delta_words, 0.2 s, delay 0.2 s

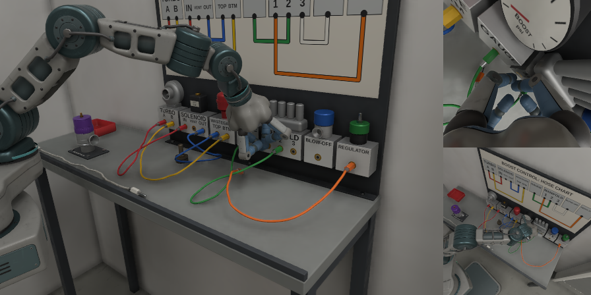R 92 337 870, 38 86 34, 78 -10 -62, 15, tips 0 -13 159, -4 0 149, 0 20 124, -21 0 124. Base. Camera 431, -2 36 93, 100 5 0

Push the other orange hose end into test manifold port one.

R left 3 down 2 near 4 tipaway 0 close 15t500504498i513500508m500501501r500500500 B500500500
